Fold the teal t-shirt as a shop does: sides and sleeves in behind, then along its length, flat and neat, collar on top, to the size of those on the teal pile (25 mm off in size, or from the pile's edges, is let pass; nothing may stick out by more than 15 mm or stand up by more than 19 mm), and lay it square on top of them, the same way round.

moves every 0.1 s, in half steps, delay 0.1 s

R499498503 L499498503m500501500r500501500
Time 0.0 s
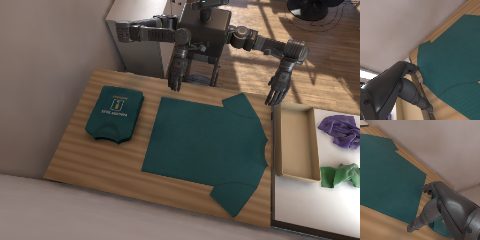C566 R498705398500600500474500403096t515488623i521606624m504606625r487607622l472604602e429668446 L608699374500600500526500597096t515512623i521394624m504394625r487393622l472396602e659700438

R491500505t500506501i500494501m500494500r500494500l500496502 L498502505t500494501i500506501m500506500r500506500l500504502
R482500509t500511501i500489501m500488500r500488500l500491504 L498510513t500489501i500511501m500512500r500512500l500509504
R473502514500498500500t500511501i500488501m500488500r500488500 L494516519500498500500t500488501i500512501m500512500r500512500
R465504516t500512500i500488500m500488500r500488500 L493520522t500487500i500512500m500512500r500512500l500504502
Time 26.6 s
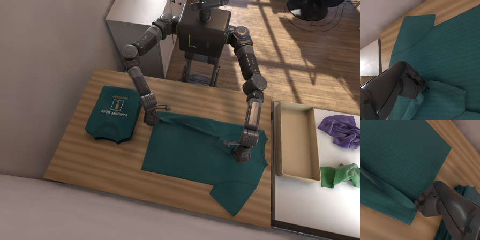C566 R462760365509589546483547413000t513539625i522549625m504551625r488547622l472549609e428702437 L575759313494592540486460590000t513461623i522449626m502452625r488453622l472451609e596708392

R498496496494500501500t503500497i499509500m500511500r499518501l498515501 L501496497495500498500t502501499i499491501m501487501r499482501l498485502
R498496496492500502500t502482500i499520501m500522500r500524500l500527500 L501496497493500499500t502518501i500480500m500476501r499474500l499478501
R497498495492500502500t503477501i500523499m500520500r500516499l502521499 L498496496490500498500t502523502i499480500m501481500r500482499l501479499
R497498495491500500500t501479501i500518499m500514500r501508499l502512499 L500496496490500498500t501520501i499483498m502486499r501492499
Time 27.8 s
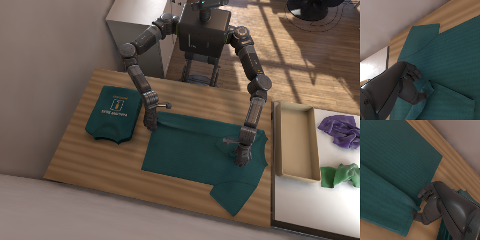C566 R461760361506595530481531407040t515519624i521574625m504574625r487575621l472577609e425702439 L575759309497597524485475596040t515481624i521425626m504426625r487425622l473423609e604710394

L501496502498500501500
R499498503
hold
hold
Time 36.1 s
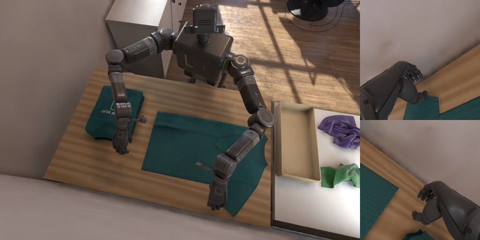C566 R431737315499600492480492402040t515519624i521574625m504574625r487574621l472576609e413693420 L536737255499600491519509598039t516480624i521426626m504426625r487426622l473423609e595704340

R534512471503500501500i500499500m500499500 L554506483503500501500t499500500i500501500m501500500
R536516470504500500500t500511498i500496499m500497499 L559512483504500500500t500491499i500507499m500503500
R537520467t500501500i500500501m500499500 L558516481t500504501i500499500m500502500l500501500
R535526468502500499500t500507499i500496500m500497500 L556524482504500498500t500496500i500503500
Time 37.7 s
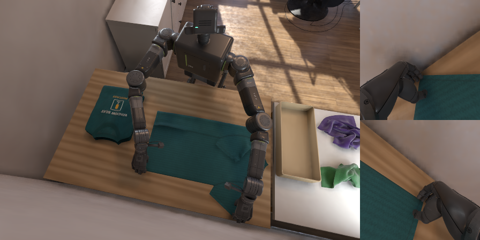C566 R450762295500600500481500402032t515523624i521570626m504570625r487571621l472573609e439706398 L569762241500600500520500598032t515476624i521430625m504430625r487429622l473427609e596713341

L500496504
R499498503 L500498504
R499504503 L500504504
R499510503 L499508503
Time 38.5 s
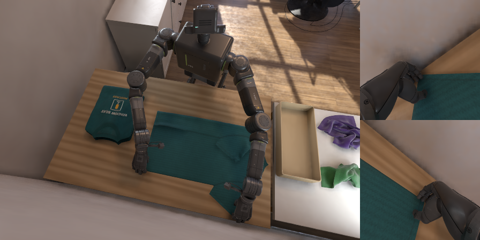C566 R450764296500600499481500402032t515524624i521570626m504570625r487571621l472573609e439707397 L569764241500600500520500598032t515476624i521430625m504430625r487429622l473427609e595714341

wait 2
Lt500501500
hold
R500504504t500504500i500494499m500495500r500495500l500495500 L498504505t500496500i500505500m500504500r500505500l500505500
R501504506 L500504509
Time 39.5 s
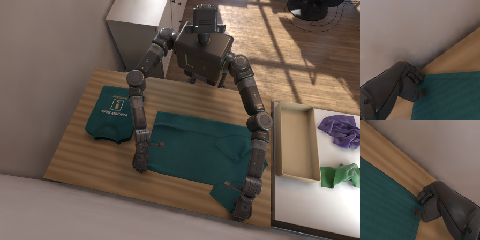C566 R450764297500600500481500402020t515528624i521563625m504564625r487564621l472565609e439707398 L569764242500600499520501598021t515472624i521436625m504436625r487436622l472434609e597714341

R501502511t500503500i500496500m500495500r500495500l500496500 L501504511t501496500i500505500m500505500r500505500l500506500
R501502511t500503500i500496500m500495500r500495500l500496500 L501504511i500505500m500505500r500505500l500506500
R501502511t500502501i500495500m500495500r500495500l500495500 L501504511t501497500i500506500m500505500r500505500l500506500
R499502512t500502501i500495500m500495500r500495500l500495500 L502504512t500496500i500506500m500505500r500505500l500506500
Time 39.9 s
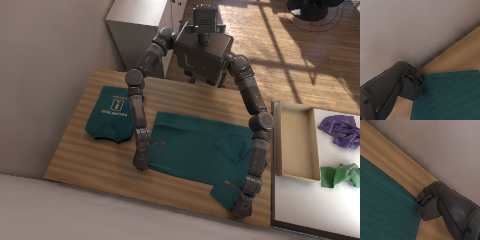C566 R451764298500600499481500402010t515533624i521558625m504558625r487558621l472560609e437707399 L569764243500600499520501598011t515467624i521441626m504442625r487442622l472442609e600714342

Rt500503501i500495500m500495500r500495500l500495500 Li500506500m500505500r500505500l500506500
Rt500503500i500494500m500495500r500495500l500495500 L502504508t500497500i500506499m500505500r500506500l500506500
Rt500504500i500494499m500495500r500495500l500495500 Lt500496500i500506499m500505500r500506500l500505500
Rt500505500i500493498m500494500r500495500l500495500 Lt500496500i500506499m500505500r500505500
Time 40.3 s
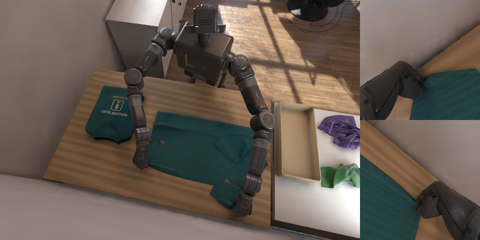C566 R451764299500600499481499402002t515536625i521553626m504553626r487552622l472554609e435707400 L569764244500600499520501598001t515464624i521448626m504448625r487449622l472449610e601714342

Rm500494499r501496500 Lt500495500m500505500
Rt501510497i499493498m501496498 Lt500494500
Rt502525490i498485494m501492496 Lt501491497i499506498m501503498
Rt504537482i497478490m502489494 Lt502476490i498514494m501508496
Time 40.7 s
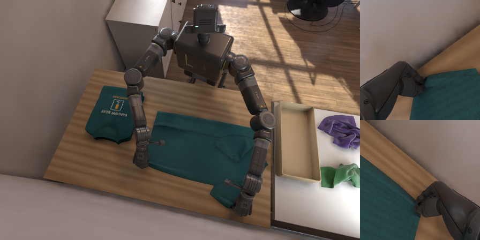C566 R451764299500600499481499402000t515536625i521552626m504550626r488547622l472549609e436707400 L569764244500600499520501598000t515463626i522449626m504451626r487453622l472451610e601714342

Rt505539479i498476488m501488493 Lt504464482i497521490m501512494
Lt505461480i497523489m501512494
Ri497477489
hold
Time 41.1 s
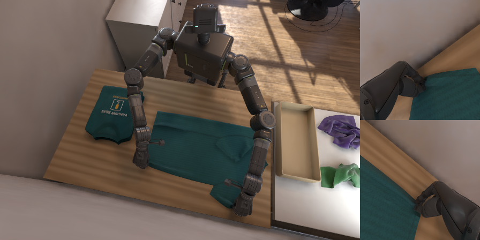C566 R450764299500600499481499402000t516537625i522551626m509550626r488547622l472549609e435707400 L569764245500600499520501598000t516463625i522450626m506451626r487453622l472451610e601714342

Lm500513493
hold
R500502504 L501498506t505461479m501512493
R501496506 L501488511
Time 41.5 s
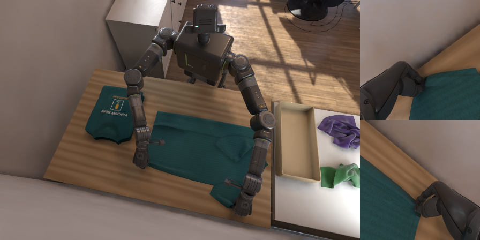C566 R450764299500600499481499402000t516537625i521551626m508550626r488547622l472549609e435707400 L569764245500600500520500598000t515461625i522449626m503454625r487453622l472451610e601714342

R501490511 L502476517
R502486512 L504466525
R501480515 L506460533
R502480517 L505454536
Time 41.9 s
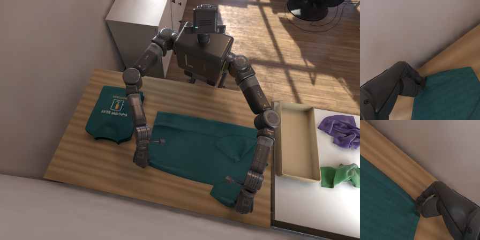C566 R451762300500600500481500402000t516537625i521551626m508550626r488547622l472549609e434706401 L570760248500600500520500598000t515461625i522449626m504453625r487453622l472451610e606713344

R500480518 L506452537
R500480518 L504452538500502500500
R502478517t504539480 L505450540
R502478517 L507448544503502501500
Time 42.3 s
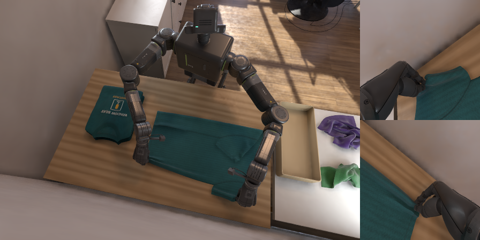C566 R451758304500600500481500402000t516537625i521551626m508550626r488547622l472549609e430702403 L572748257500600499520501598000t515461625i522449626m504453625r487453622l472451610e617709349

R501478520 L508448545503502501500
R501478520 L508448545500504500500
R500480518 L506454542500504500500
R502480517 L505458540
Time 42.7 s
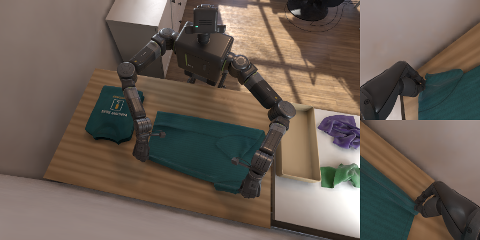C566 R452754307500600500481500402000t516537625i521551626m508550626r488547622l472549609e427700405 L574739265500600500522500598000t515461625i522449626m504453625r487453622l472451610e623707352

R503484514 L505464536502502499500
R500486513 L504470529500502500500
R499490512 L502478521500502500500
hold
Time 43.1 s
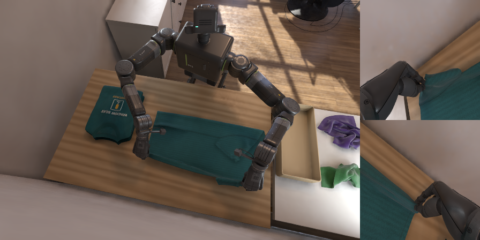C566 R452751310500600500481500402000t516537625i521551626m508550626r488547622l472549609e425698407 L575733272500600500524500597000t515461625i522449626m504453625r487453622l472451610e627705355

hold
L499498503
hold
hold
hold
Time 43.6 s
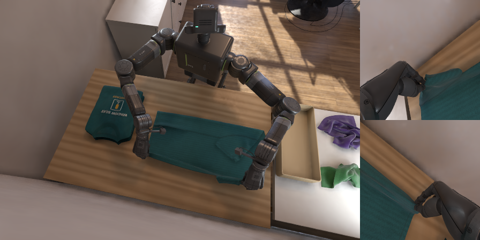C566 R452751310500600500481500402000t516537625i521551626m508550626r488547622l472549609e425698407 L575732272500600500524500597000t515461625i522449626m504453626r487453622l472451610e628704356

L498496501
hold
L496496502
hold
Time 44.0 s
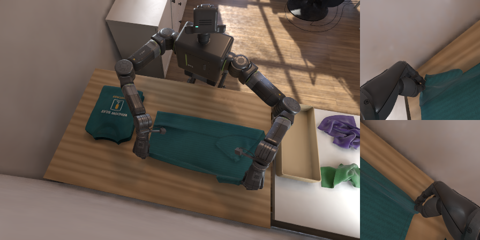C566 R452751310500600500481500402000t516537625i521551626m508550626r488547622l472549609e425698407 L575732272500600500524500597000t515461625i522449626m504453626r487453622l472451610e628704356

hold
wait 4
R501494506 L503486514500502500500e507490505
R501490511 L504476525
R501484515 L506470533500502500500
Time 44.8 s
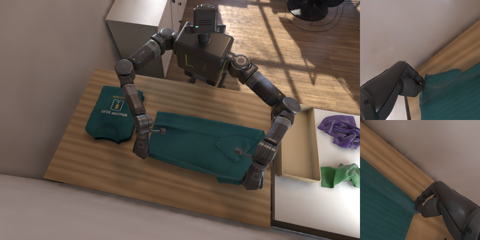C566 R453751310500600500481500402000t516537625i521551626m508550626r488547622l472549609e425698407 L575731273500600500525500597000t515461625i522449626m504453626r487453622l472451610e629704356

R501484515 L505470536500504500500
R502486517 L505466540500504500500
R503486519 L507466544500504500500
R502484521 L508466550500504500500
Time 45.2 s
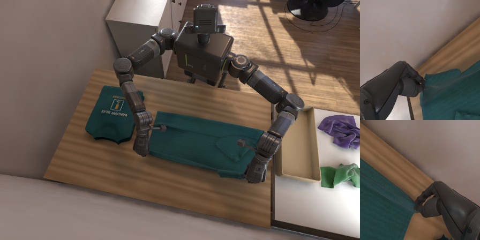C566 R453748313500600500481500402000t516537625i521551626m508550626r488547622l472549609e423696409 L576725280500600500527500596000t515461625i522449626m504453626r487453622l472451610e633702359

R501486522 L509470552500504500500
R503492523496500502500 L510482553498506501500
R503498523494500501500 L508498554496506502500
R503502523489500501500 L510512553496504502500
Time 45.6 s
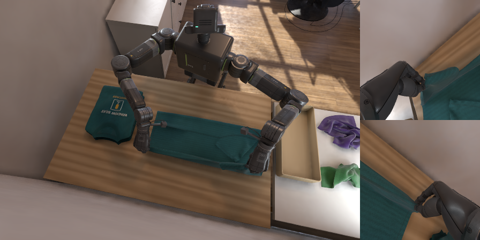C566 R454746317500600498481498402000t516537625i521551626m508550626r488547622l472549609e420694412 L578720291500600499530501595000t516461625i522449626m504453626r487453622l472451610e638701365

R501508524488500502500 L510522553494504501500
R501512524488500502500 L508528554492506502500
R504512525488500502500 L508534554493506504500
R504512525486500503500 L509538556495504503500
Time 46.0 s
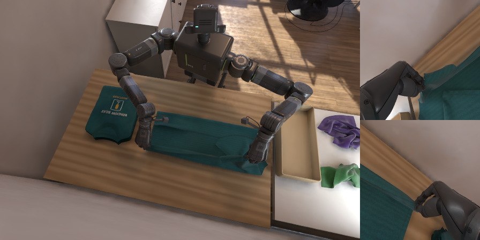C566 R454748322498599489481489403000t516537625i521552626m508550626r488547622l472549609e415696418 L581725303498600493534507594000t516461625i522449626m504453626r487453622l472451610e649700380

R503514523486500503500 L511540555495504503500
R503516523486500503500 L510542553493504504500
R504518525486500503500 L510546553493504504500e525494568
R501518524488500502500 L508548554493504504500
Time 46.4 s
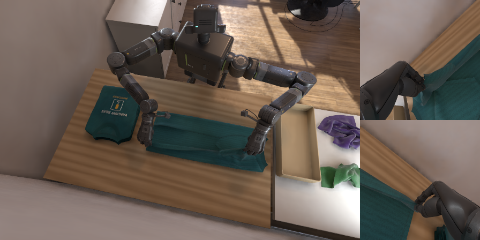C566 R455751326496598480481479404000t516537625i521552626m508550626r488547622l472549609e412699421 L583734313496599489536512593000t516461625i522449626m504453626r487453622l472451610e654698391

R503518523488500502500 L507548553492504502500
R502516521488500502500 L509548552494504501500
R502518521488500502500e491518514 L509544547495502503500
R501516520489500501500 L508542541495500503500
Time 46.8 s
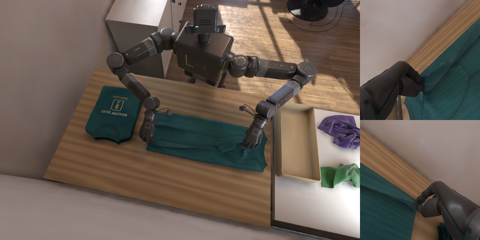C566 R456755330494595470481470407000t516537625i521552626m508550626r488547622l472549609e409704425 L585744324494598484538517591000t516461625i522449626m504453626r487453622l472451610e657697405

R502516517489500501500 L506540537495502503500
R503512514492500502500 L504534534496502502500
R500510513494500501500 L503528528
R498506510494500501500 L502522521498500501500i496524488
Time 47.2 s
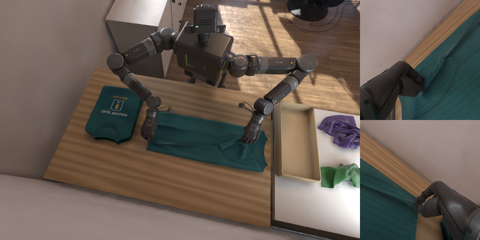C566 R457758333493593463482463409000t516537625i521552626m508550626r488547622l472549609e408708427 L587753332492598480539521590000t516461625i522449626m504453626r487453622l472451610e658695413

R499506507 L501516515
L500506509498500501500
hold
hold
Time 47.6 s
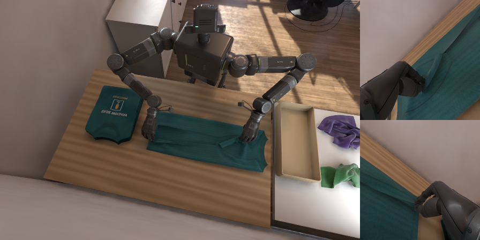C566 R457760334492592461482460410000t516537625i521552626m508550626r488547622l472549609e407710428 L587757335491597479539523589000t515461625i522449626m504453626r487453622l472451610e659696416

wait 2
R498500501
L500500500
R498502501 L501500497
R498500501
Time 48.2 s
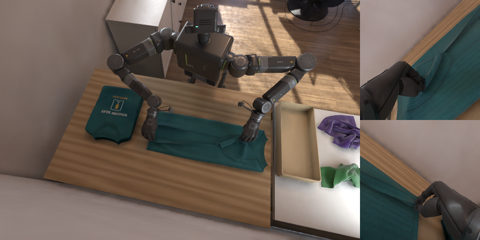C566 R457760334492592461482460410000t516537625i521552626m508550626r488547622l472549609e407710428 L587757334491597479539523589000t515461625i522449626m504453626r487453622l472451610e659696416

hold
hold
R499500498502500499500 L498502505502504499500
R497502495506500499500 L499504507505506497500
R498504492508500498500 L501506506507506496500e499496494
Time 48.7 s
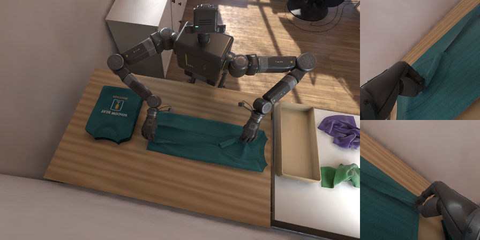C566 R457761334493593463482462409000t516537625i521552626m508550626r488547622l472549609e408710428 L587758335491598481541521589000t515461625i522449626m504453626r487453622l472451610e658695416

R496504493508500498500 L498506505507506496500
R498502496
R497500499
hold
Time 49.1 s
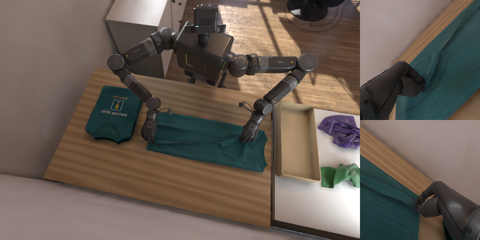C566 R457761332493594466482466408000t516537625i521552626m508550626r488547622l472549609e408709426 L587759335492598484543517588000t515461625i522449626m504453626r487453622l472451610e658694415

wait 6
R499498503502500499500t503535482i498480490m496490494r499502500l500501500 L502498504500502500500t504465482i497521490m501508495r500498500l500498500
R498498505504500500500t501517493i499494497m496503499r499511501l498509501 L502498504502504499500t502484493i499506497m500495499r499489501l498491501
R499498507504500500500t500492499i500515501m499517499r499520501l499519501 L503498505504506498500t500509499i499487500m500483500r499479501l498479501
R501498506506500499500t500481500i500521499m501519500r499523500l500521500 L501498506504506498500t500521500i499480500m501475501r500477500l500478500
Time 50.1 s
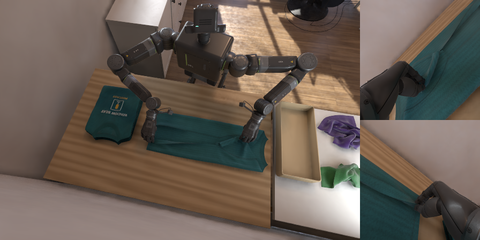C566 R457761333494594468481467407000t515538625i521552626m503552626r487550622l472552609e408708426 L588759336492599485545517588000t515460624i522447626m502452625r487450622l472448610e658694415

R499498507508500498500t500477500i500522499m500516499r501515499 L501496506501506497500t500526501i499480499m501479500r501487499
R500496509508500498500t500486500i500512499m499511500r501509499l501509499 L501496506502506499500t500516501m501487500r501491499l501493499
R500498509506500499500t500496500r501504500l501506500 L502496508504506498500t500505500i500495499l501495499
R500498509506500499500m500502500l501504500 L504496507504506498500t500499500m501499500
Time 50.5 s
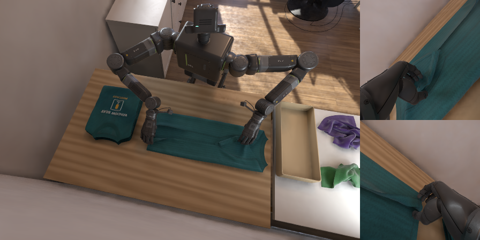C566 R457761334495596473481472406040t515519624i521575625m504572625r487572622l472573609e408706426 L588759337493599487549515586040t515481624i521427625m503427625r487429622l471427610e658691415

R500498509508500498500i500499500 L503498505504508498500
R501496506506500499500 L500498504504506498500
R501496506504500500500 L500498504504504498500
R501498506504500498500 L500496504502504499500
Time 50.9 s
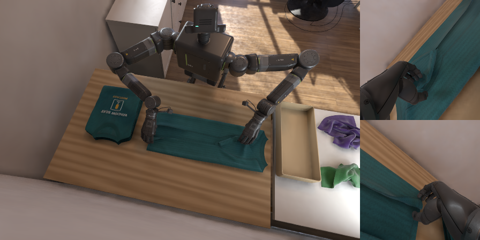C566 R457761336495597478481477405040t515519624i521574625m504574625r488574622l472577609e408705426 L589759338494599490553512584040t515481624i521425625m504426625r487425622l472423609e658689415

hold
L499498503
hold
hold
hold
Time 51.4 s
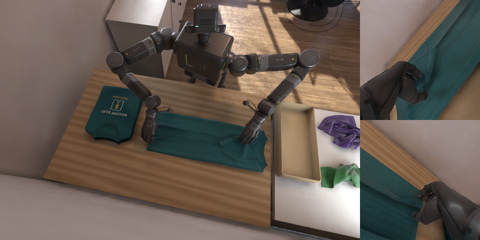C566 R457761337496598479481479404040t515519624i521574625m504574625r488574622l472577609e408704426 L589759338494599491555511583040t515481624i521425625m504426625r487425622l472423609e658688415

hold
R497496499506500499500 L495488496501510497500t500503500i500498500m500497500r500497500l500497500
R495492496514500497500 L492478489504520495500t500509500i500492500m500492500r500492500l500491500
R494490494516500496500 L490476485504526495500t500510500i500491500m500490500r500491500l501493500
R494492494514500497500 L490478485504526495500r500493500
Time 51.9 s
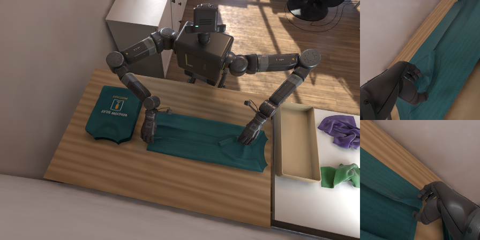C566 R457760336498599487480487403040t515519624i521574625m504574625r488574622l472577609e409702424 L588756336495600494564507576054t515488624i521419625m504419625r487418622l472416609e657686412

R497494495514500497500 L489482483504526495500l500497500
R497494495514500497500 L488488481504524495500
R497496495512500498500 L484494479503526496500
R498496496511500499500 L482498475502528499500
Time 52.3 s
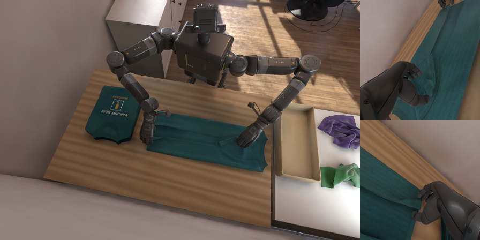C566 R456760335499600496480496402040t515519624i521574625m504574625r488574622l472577609e411700422 L586754333498600498576503565060t515491624i521416625m504415625r487415622l472413609e657688406

R498498496510500497500 L481500472502528499500
R498500496508500498500 L481500472501528497500
R498500496508500498500 L479502473501528497500
R498500496508500498500 L480502475499528498500
